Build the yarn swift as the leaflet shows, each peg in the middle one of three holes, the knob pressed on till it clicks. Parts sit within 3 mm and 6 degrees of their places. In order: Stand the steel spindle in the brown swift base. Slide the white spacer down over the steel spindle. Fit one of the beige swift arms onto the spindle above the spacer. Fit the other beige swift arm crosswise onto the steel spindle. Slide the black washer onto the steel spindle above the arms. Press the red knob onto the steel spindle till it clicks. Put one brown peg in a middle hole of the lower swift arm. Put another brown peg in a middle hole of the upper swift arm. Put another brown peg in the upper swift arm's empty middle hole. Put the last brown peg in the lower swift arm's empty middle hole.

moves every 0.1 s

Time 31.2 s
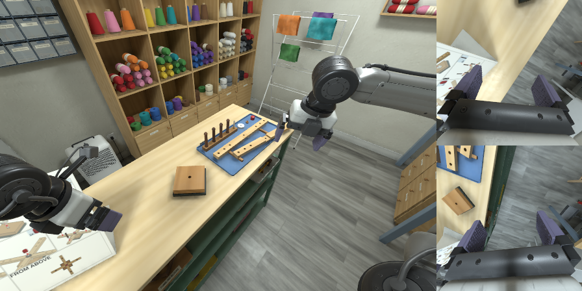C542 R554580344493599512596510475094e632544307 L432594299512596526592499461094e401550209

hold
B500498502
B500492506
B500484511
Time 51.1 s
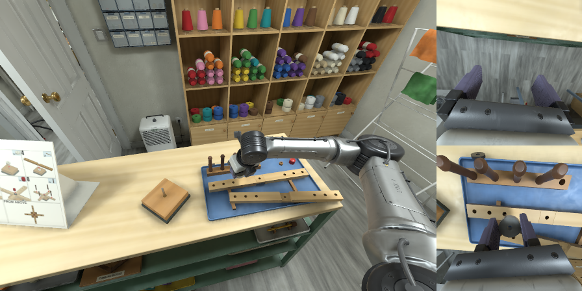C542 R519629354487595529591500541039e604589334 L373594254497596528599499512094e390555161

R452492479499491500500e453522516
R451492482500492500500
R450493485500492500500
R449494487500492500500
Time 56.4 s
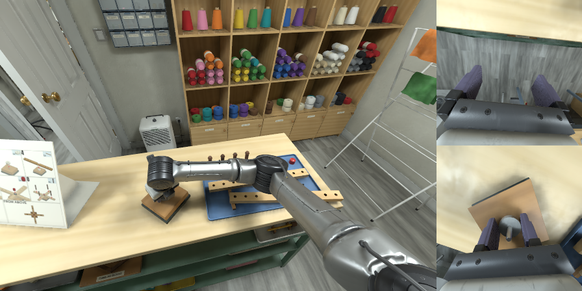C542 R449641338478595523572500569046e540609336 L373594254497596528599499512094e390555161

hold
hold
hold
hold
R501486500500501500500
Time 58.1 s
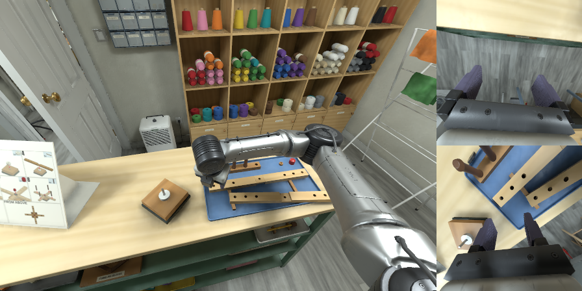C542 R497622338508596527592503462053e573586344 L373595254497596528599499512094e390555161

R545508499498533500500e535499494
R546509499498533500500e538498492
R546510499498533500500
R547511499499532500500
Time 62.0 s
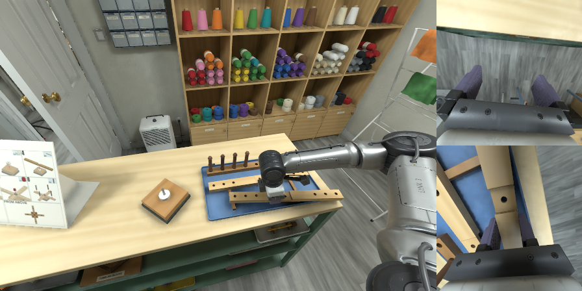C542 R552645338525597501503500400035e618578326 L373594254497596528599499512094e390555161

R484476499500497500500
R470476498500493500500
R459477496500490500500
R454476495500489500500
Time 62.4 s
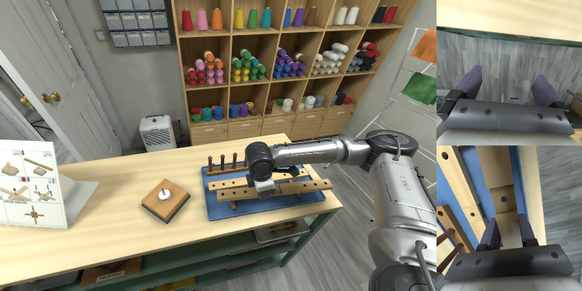C542 R537634336524597503514500401035e610582331 L373594254497596528599499512094e390555161

R453477496500488500500
R452479496500487500500
R451481496500486500500e448506518
R450482495500485500500e447495516
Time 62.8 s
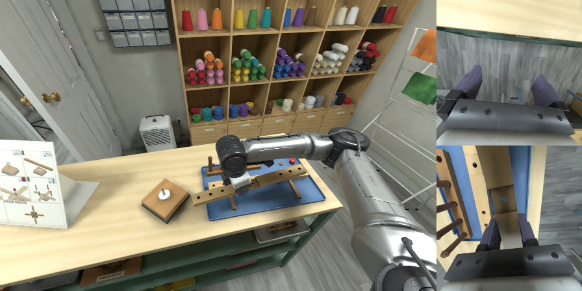C542 R516625334523597508534500406035e589586340 L373594254497596528599499512094e390555161

R449484495500485500500e448484514
R449486496501485500500e450476511
R449488496501484500500e450473507
R449489495500484500500e450475503 Le500499499
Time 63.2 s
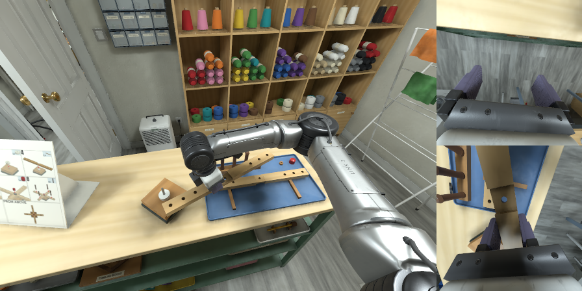C542 R493619333521597514556500417035e566576345 L373594254497596528599499512094e390554161

R448492495500485500500e451479499
R447495495500485500500
R448497495500486501500
R448499495500487501500
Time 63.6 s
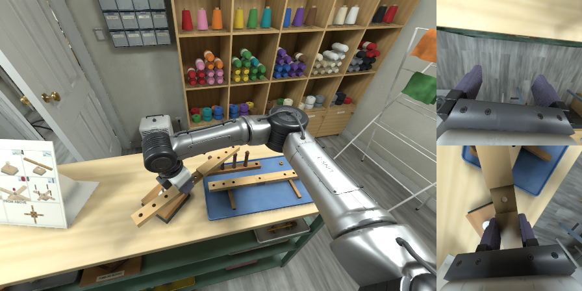C542 R470617330517597518573500431035e544571344 L373594254497596528599499512094e390554161

R448503495500487500500
R448507495500488500500
R454513495501490501500
R463517496501493501500e467505486
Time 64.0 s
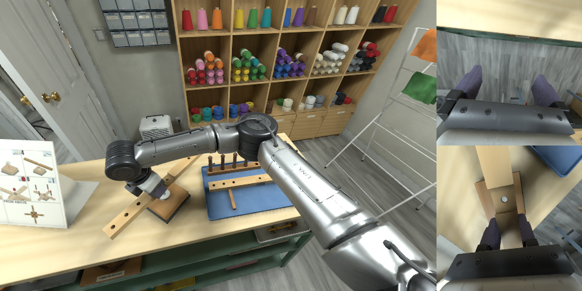C542 R451620328514597521582500443035e524573337 L373594254497596528599499512094e390555161

R479517498500496500500
R492515500500498500500
R499512501
R501507501
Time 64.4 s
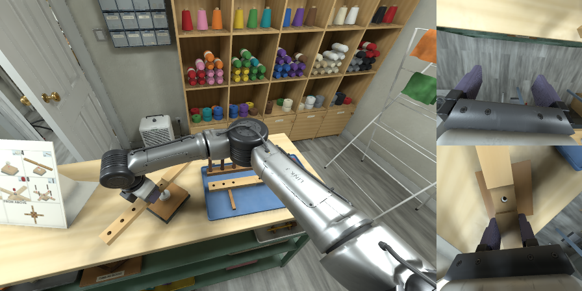C542 R445627328513597521585500447035e519575335 L373594254497596528599499512094e390555161

R501504500
R500502500
R500501500
hold
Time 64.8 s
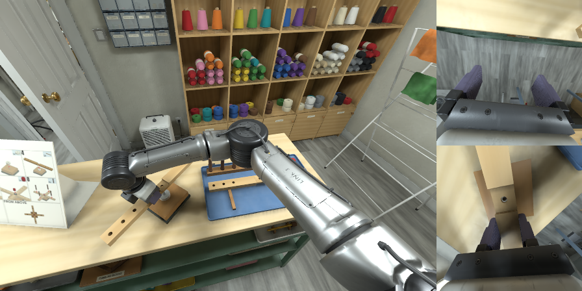C542 R445628328513597521585500447035e519576335 L373594254497596528599499512094e390555161

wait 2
R499500500
R498502500
R498504500
R499505500
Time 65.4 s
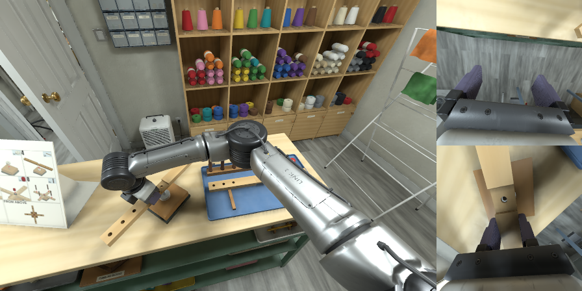C542 R445629328513597521585500447035e518577335 L373594254497596528599499512094e390555161

R500505500
R500505500
R500505500
R500506501
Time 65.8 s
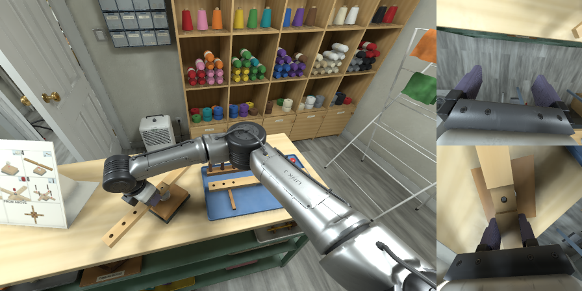C542 R445631328513597521585500447035e518578335 L373594254497596528599499512094e390555161

R500506501
R500505500
R500504500
R500505500
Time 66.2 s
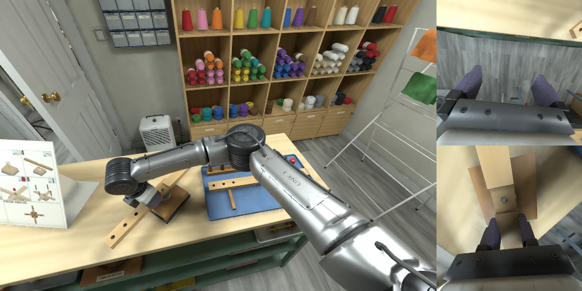C542 R445634328513597521585500447035e518579335 L373594254497596528599499512094e390555161

R500505500
R500505500
R500505500
R500505500
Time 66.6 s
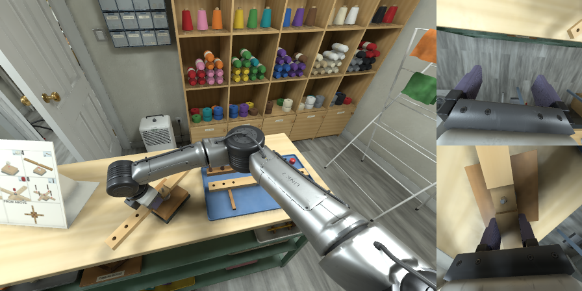C542 R445636328513597521585500447035e518581334 L373594254497596528599499512094e390555161

R500505500
R500504501
hold
R500500500
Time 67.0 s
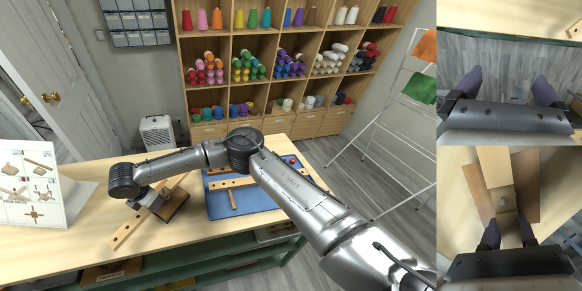C542 R445638328513597521585500447035e518582334 L373594254497596528599499512094e390555161

hold
hold
hold
R500500500500500500514
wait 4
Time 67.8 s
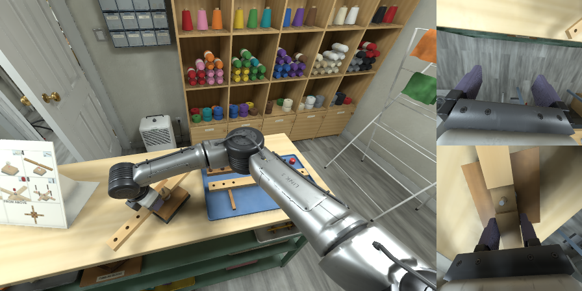C542 R445638328513597521585500447044e518582334 L373594254497596528599499512094e390555161

hold
hold
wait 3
R500489500500501500505
R503477501
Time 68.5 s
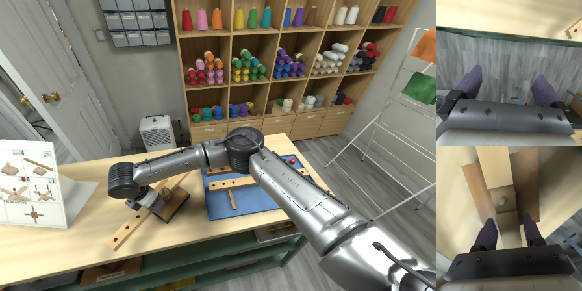C542 R445637328513597521584500446049e518581334 L373594254497596528599499512094e390555161

R515473506500504500500
R528475510500507500500
R540479514500510500500e537487516
R548483516500512500500e545489516
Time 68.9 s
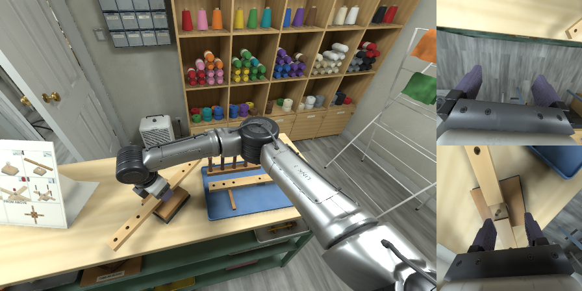C542 R456626332515597520579501438054e529575339 L373594254497596528599499512094e390555161

R551487517500514500500e548491514
R552492517500515500500
R553496517499516500500
R553500517499517500500
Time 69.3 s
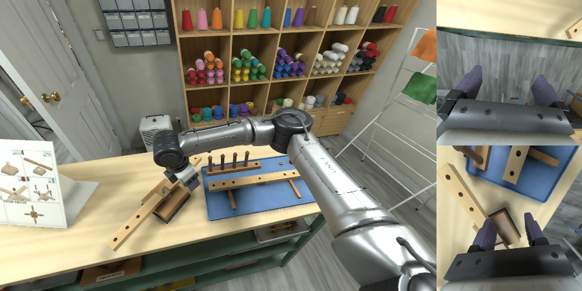C542 R479621339518597516563501422054e551573345 L373594254497596528599499512094e390555161

R552504517500517499500
R552507517500517499500
R551511517499516500500
R551514517499515500500
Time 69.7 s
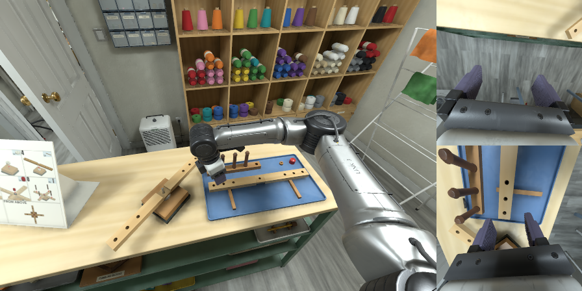C542 R502624347522597510541500409054e573575344 L373594254497596528599499512094e390555161

R550517516500514500500e547503491
R548519516500513500500e544503489
R542520514500511500500e537503489
R535521512500508500500
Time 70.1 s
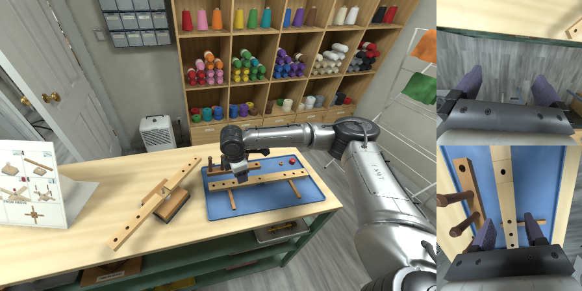C542 R523633353523597505522500402054e592577340 L373595254498596528599499512094e390555161

R522517507500505500500
R510514503
R502508501
R501504500
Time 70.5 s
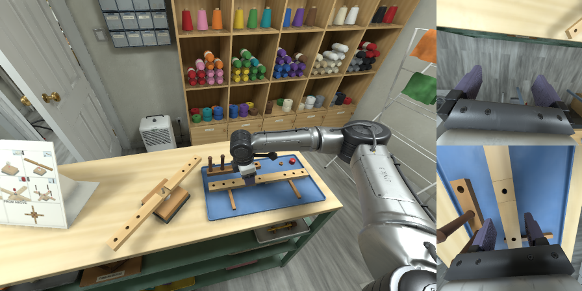C542 R529639355523597504518500402054e597579338 L373594254497596528599499512094e390555161

hold
R500500500
hold
hold
hold
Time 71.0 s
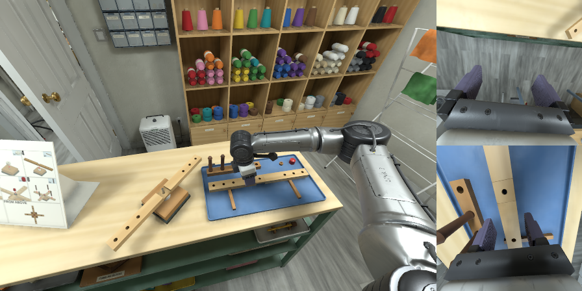C542 R529639355523597504518500402054e597579338 L373594254497596528599499512094e390555161

R502509501
R504518502
R504519501
R503514500
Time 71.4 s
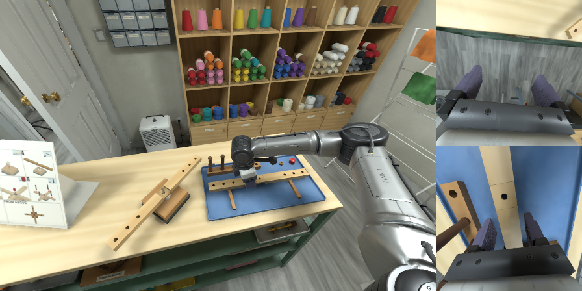C542 R530646356523597504518500402054e597580338 L373594254497596528599499512094e390555161

R502509501
R501504501
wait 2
R500500500500500500460
R500500500500500500460
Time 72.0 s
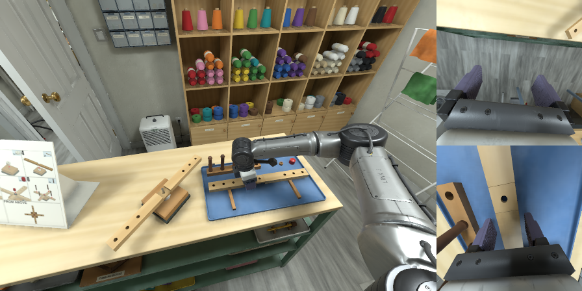C542 R531647356523597504518500402054e597581338 L373594254497596528599499512094e390555161

R500500500500500500460
hold
R500500500500500500460
R500500500500500500462
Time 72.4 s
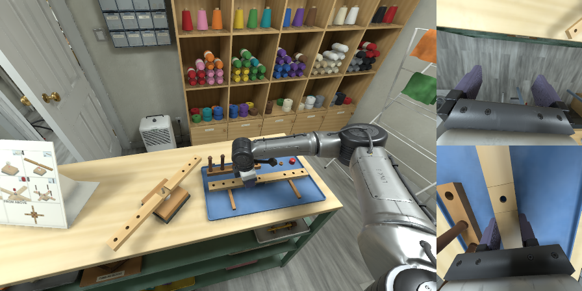C542 R531647356523597504518500402036e597581338 L373594254497596528599499512094e390555161

hold
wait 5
R500486500500498500500
R498471500500493500500
R494459499500484499500
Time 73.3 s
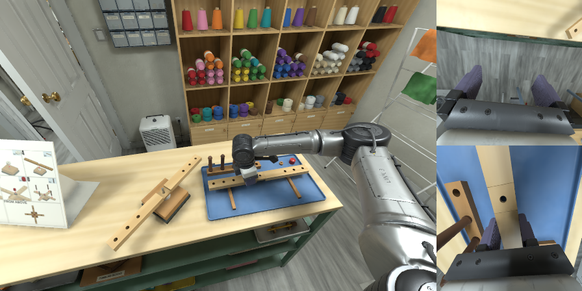C542 R530641356523597506523500403035e598579337 L373594254497596528599499512094e390555161

R489454497500475499500
R482457495500470500500
R477464493500469500500e488488505 Le500501500
R472472492500469500500
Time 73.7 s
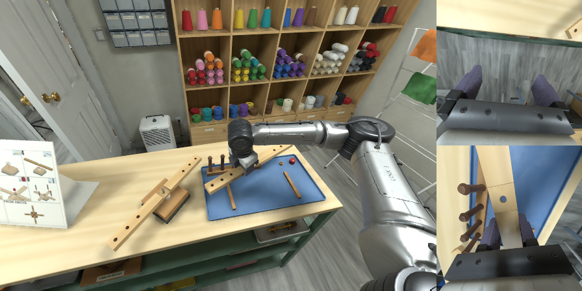C542 R523623354519597515561500421035e596575339 L373594254497596528599499512094e390555161

R469477490500468500500
R468484489500468500500
R467488489501469500500
R466493489501469500500
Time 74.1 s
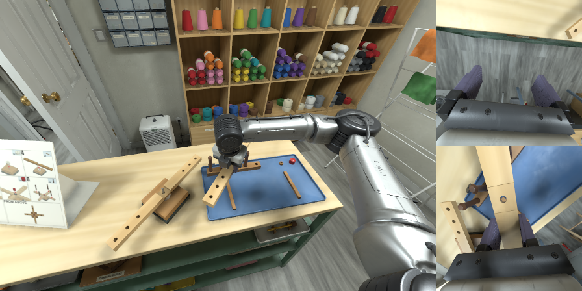C542 R509615349510597522591500460035e586572342 L373594254497596528599499512094e390555161

R466495489500469500500e476494505
R466498488500469500500 Le500500500
R466500488501469500500e477499505
R465503487500469500500e475503504
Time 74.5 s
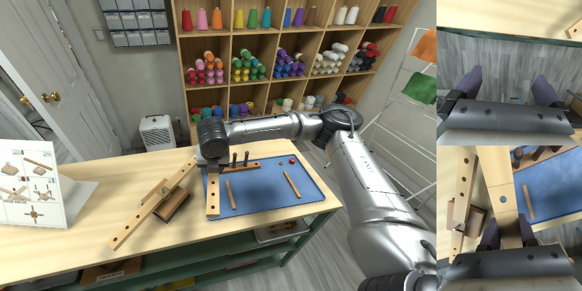C542 R496614345500597524600500501035e576570344 L373594254497596528599499512094e390554161

R464506487500468500500
R464506487501469501500
R463508486500469501500
R460512485500469500500
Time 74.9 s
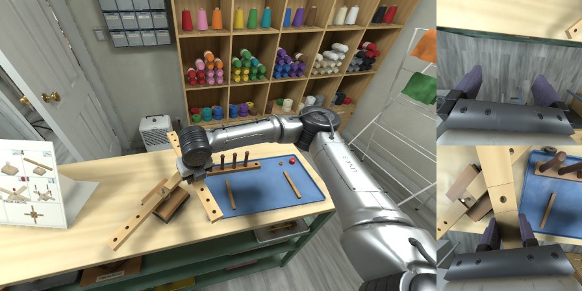C542 R478618338487597520585500553035e564572345 L373594254497596528599499512094e390555161

R459514484501469500500
R463517485501473501500
R470518488500479501500e476506498
R483517494500488500500
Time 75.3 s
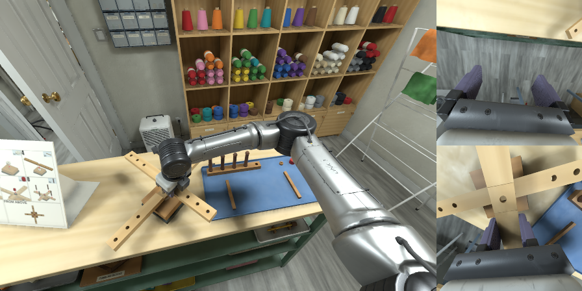C542 R462625332480597514556500583035e550576345 L373594254497596528599499512094e390555161

R494513498500496500500
R499509500
R500506501
R500504501
